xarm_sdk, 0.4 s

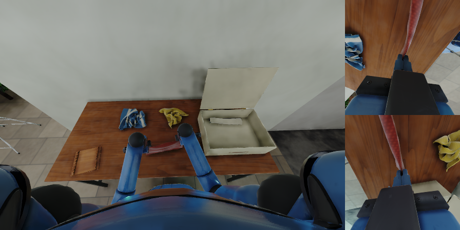R 428 -78 145, 21 0 -98, 97 17 20, 5. L 386 155 146, 20 0 -98, -97 -16 -20, 4. Base. Camera 104 -3 873, 60 -2 -80, -4 -100 0
right.set_servo_cartesian([428.4, -78.3, 145.3, 168.3, 2.0, 99.4])
right.set_gripper_position(41)
left.set_servo_cartesian([386.4, 155.1, 146.1, -168.4, -2.0, -80.9])
left.set_gripper_position(41)
base.move(0.0, 0.0, 0.0)

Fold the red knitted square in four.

right.set_servo_cartesian([428.3, -78.2, 145.1, 168.3, 2.0, 99.9])
right.set_gripper_position(0)
left.set_servo_cartesian([386.4, 155.2, 146.0, -167.9, -2.2, -80.4])
left.set_gripper_position(0)
base.move(0.0, -0.2, 0.0)
